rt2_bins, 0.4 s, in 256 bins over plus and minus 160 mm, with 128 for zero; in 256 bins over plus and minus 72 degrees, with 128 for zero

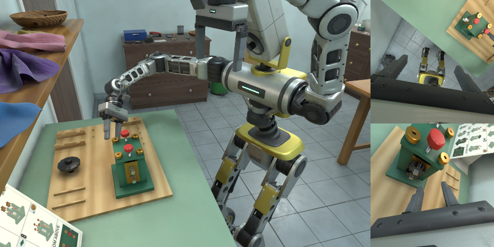R 536 -276 952, 44 63 -64, 76 12 64, 42. L 392 94 1305, 0 0 -100, 0 -100 0, 110. Base. Camera 830 507 1486, -54 -66 -51, -77 64 0

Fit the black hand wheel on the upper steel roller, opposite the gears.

0 163 98 112 74 75 174 158 128 128 128 128 128 128 0 128 128 128
